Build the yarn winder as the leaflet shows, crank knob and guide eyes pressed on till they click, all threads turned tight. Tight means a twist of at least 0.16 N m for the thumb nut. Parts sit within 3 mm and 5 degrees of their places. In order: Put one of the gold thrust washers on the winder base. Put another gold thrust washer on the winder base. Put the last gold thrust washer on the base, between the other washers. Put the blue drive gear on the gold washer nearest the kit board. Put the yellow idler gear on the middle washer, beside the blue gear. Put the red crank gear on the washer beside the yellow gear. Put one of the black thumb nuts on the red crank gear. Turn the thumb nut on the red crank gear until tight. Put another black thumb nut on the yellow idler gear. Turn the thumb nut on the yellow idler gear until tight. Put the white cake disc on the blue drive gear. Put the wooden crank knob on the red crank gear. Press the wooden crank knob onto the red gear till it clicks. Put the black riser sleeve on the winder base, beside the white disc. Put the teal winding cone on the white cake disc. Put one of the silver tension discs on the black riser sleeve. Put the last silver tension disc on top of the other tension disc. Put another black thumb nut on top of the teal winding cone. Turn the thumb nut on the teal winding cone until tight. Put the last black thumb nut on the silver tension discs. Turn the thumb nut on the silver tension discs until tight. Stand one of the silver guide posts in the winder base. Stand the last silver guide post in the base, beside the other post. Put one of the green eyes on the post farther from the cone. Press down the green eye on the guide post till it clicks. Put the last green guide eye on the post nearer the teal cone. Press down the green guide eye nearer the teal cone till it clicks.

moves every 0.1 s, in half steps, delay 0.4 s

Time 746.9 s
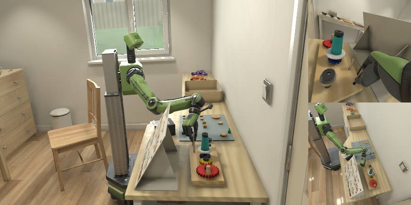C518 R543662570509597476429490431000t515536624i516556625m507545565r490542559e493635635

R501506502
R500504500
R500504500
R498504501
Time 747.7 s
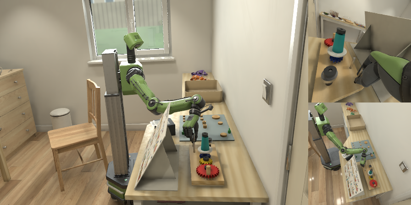C518 R544665570509597476430489429000t515536624i516556625m507545565r490542559e493636635

Rm500500498
hold
Rt501509498m500500498r500500499
hold
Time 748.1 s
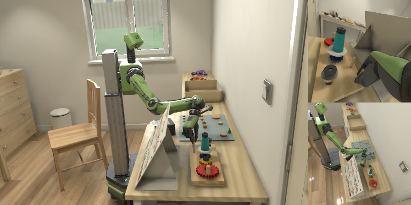C518 R544666570509597476430489429000t515537624i516556625m507545565r490542558e493636635

hold
R498496501t501506498i501495498m500500501
R498490501r500500501
R500488500m500500502r500500502
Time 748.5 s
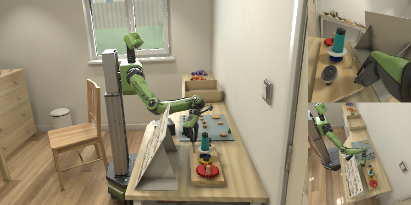C518 R544665570509597476430489429000t515537624i516555625m507545563r490543556e493636635

R500488500r500499502
hold
hold
hold
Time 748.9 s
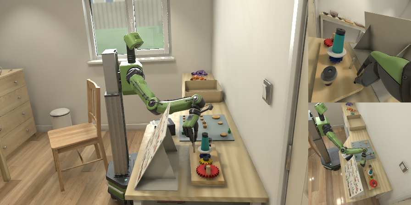C518 R543664570509597476430489430000t515537624i516556625m507545564r490543557e493636635

hold
R502500499
R502502496499500498500
R500504497
R499506498
R500506500
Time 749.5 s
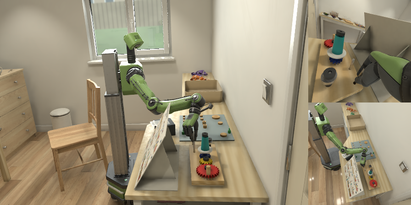C518 R544663570509597476430489429000t515537624i516556625m507545565r490542558e493635635

R500506500
hold
R498504501
R500504500
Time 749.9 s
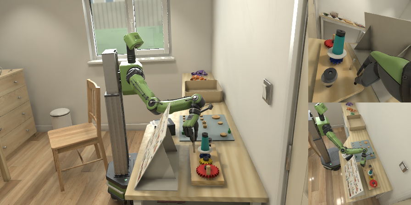C518 R544663569510597476430489430000t515537624i516556625m507545565r490542558e493636635

R500504500
R500504500500502500500
R498506501
R501508502
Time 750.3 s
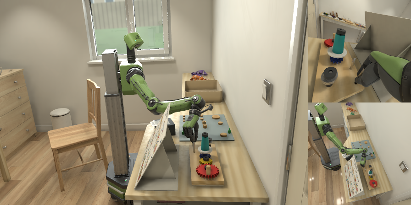C518 R544665569510597476430489430000t515537624i516556625m507545565r490542558e493636635

R501512502i501493498m500499501
R500500500t500508498i501492498
Rt500508498i501492498m500500499r500501499
Rr500501498
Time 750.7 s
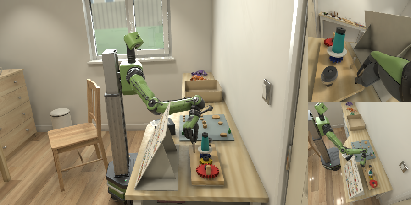C518 R544666569510597476429490430000t516537624i516556625m507545565r490542558e493636635

Rt500507498m500501498
hold
Ri501495498
R500498500t500505499i501496499
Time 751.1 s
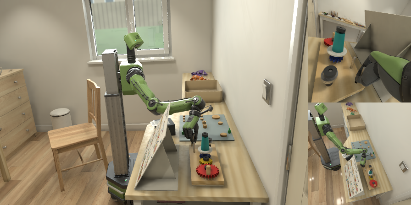C518 R544666569510597476429489430000t516540624i517552624m507544565r490542558e493636635

R500492500
R500486500t500506498
R500484500500498500500t500507498i500494498
R501484502
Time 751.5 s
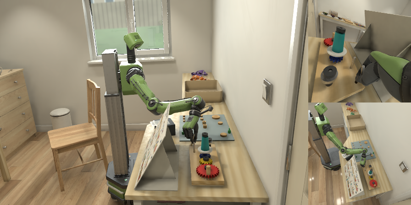C518 R544666569509597476429490430000t516541624i517552625m507545564r490543556e493636635

Ri501493498
Rt500507497i501492497
Rt501508497
Rm500500499
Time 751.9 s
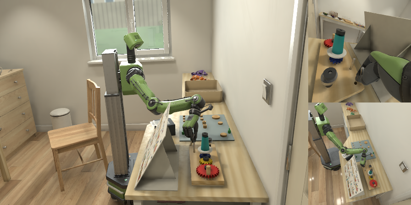C518 R544664569510597476430490430000t515542624i517553625m507545564r490543556e493636635

hold
Rt501506498i501495498m500499502r500500501
R498498501500502500500t500500499i500501500m499499505r500499505
R497498502t500495500i500505500m499499509r500497507
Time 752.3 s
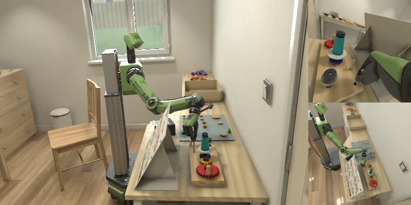C518 R544663569510597476430490429000t515542624i517552625m507545563r490543556e493635635

R497498502500502500500i499505501m500500505r500499506
R497500502500502500500t500496501r500499505
Rm500500502
R498500501500502500500
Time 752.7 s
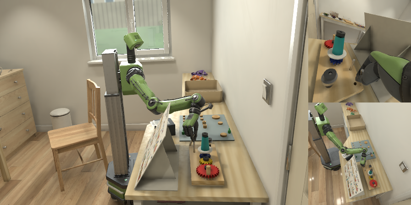C518 R543662570510597476429490430000t515541624i517553625m506544567r490542559e493635635

Rr500500501
Rm500500502
hold
hold
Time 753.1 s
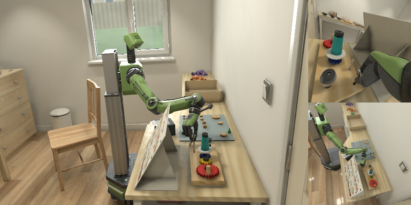C518 R543662570509597476429490431000t515536624i516558626m507544571r490540565e493635635

Rt500506500i501493500
hold
Rt500502499i501495499
Rt500506498i501493498m500500499r500500499
Rm500500497r500500497
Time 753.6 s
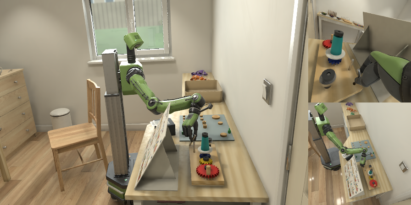C518 R543662570509597476428490431000t515536625i516558626m506544574r490540566e493635635

hold
Rm500500497r500500497
Rm500500497r500501498
Rr500501498
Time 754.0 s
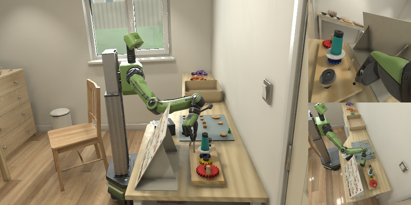C518 R543662570509597476428490431000t515540624i517552625m506544573r490540566e493635635

hold
R500496500
R500494500500498500500
R503492500
R503492500
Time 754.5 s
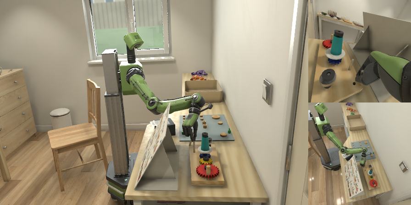C518 R543662570509597476428490431000t515540624i517552626m506544569r490541562e493635635

R500492500500498500500
R500492500
hold
Ri501496499
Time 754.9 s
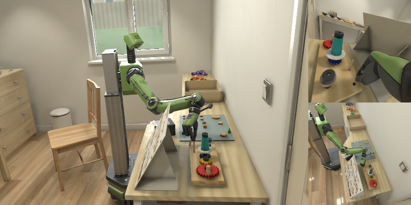C518 R543662570509597476429490430000t515540624i517552626m506544569r490541561e493635635

R500498500t500501499i500500499m500500502r500499502
Rt500497500i499504500m500500505r500499504
Rt500496500i499506500m500500505r500499505
Ri499507500
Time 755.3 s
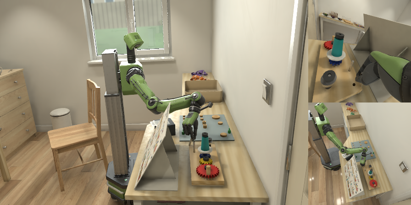C518 R543660570510597476430490430000t515540624i517552626m506544569r490541561e493634634

Ri499506500
hold
hold
hold
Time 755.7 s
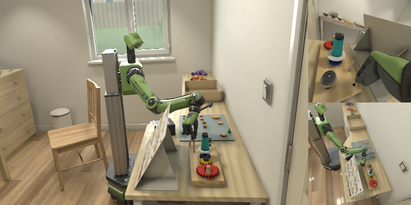C518 R543660570510597476430490430000t515537624i517552626m506543573r490540565e493634634

hold
hold
hold
R498500501498500501500
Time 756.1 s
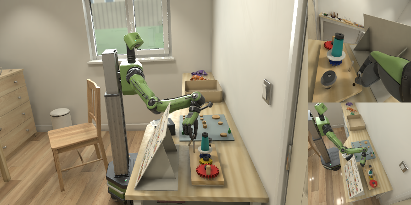C518 R543660570510597476430490430000t515536624i516557626m506544574r490540566e493634634

R498498504
R497496505498500501500
R497496505498500501500
R495498504497502502500
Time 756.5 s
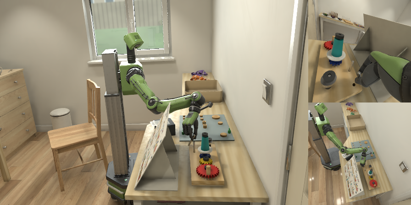C518 R543660570510597476430490430000t515536624i516557626m506544574r490540566e493634634

R495498504
R495496504
R495498504500502500500
R497500502498502501500
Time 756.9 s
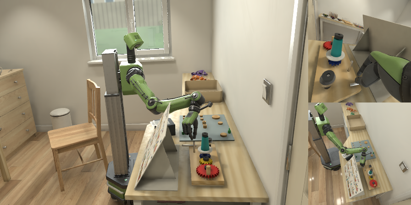C518 R543660571509596475430488430000t515536624i516557626m506544574r490540566e492635634

R498504501
R498506501498498501500
R498508501498498501500
R498508504497498502500
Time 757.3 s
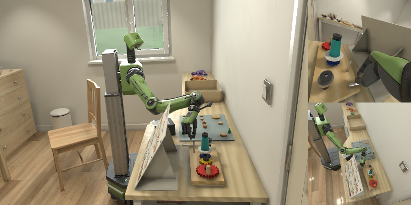C518 R542659571507596474429487431000t515536624i516557626m506544574r490540566e492635634

R497508502
R497510502
R498510501498498501500
R497508502497498502500
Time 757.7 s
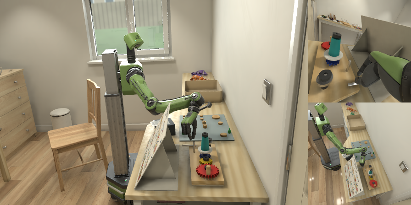C518 R541661571507596473429485431000t515536624i516557626m506544574r490540566e491636634

R497506502497498502500
R497506502
R498506501
hold
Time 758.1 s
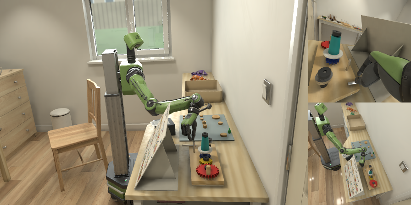C518 R541663572506596472430484431000t515536624i516557626m506544574r490540566e490637634

hold
hold
R500482500500498500500
R500466500
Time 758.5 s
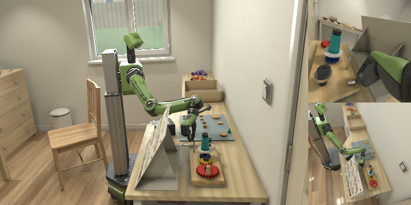C518 R540664572505595470431482430000t515536624i516557626m506544574r490540566e489638634

R498460501500498500500
R500468503500498500500
R501480502
R500492500
hold
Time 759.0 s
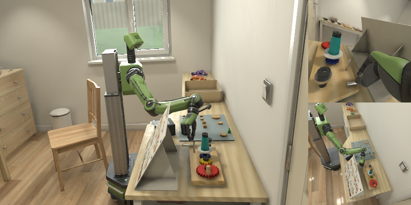C518 R540661572505595470431481430000t515536624i516557626m506544574r490540566e489637633

hold
B500500505
B500500519
R501500502 B500500538
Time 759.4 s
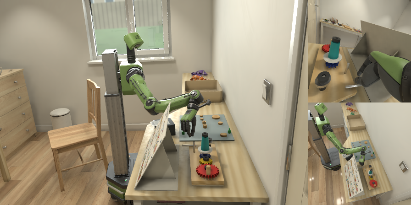C518 R540656572505595470432482429000t515536624i516557626m506544574r490540566e489635633

R504500505500498500500 B500500553
B500500558
B500500552
B500500536
hold
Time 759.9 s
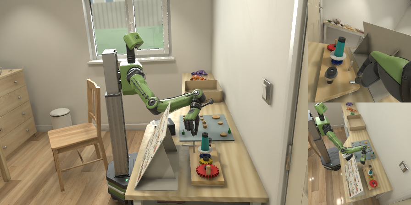C518 R548657577507595471435482426000t515536624i516557626m506544574r490540566e495635635

R497498495500500500500
hold
hold
hold
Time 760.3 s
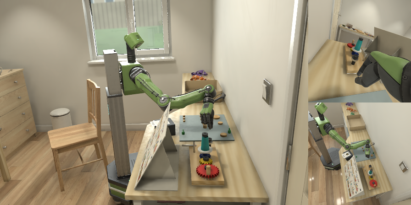C518 R572657595510595472447481417000t515536624i516557626m506544574r490540566e510635645

hold
R485502483506496512500t500495500i499505500
R472504467514492527500t500492500i499508500
R460504457519490533500
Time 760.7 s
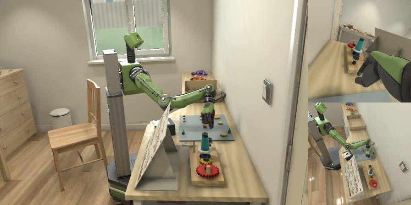C518 R572656595510595472447481417000t515536624i516557626m506544574r490540566e510635645

R457504459519488533500
R455504460519488533500
R453506461520488530500
R449508461520488530500
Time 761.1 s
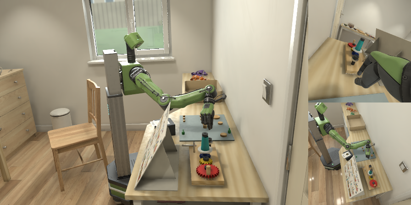C518 R569657592503597476451480415005t515532624i515561625m506544574r490540566e511633644

R447508462522486529500
R442510462522486529500
R442512465522486529500
R440518466521486528500
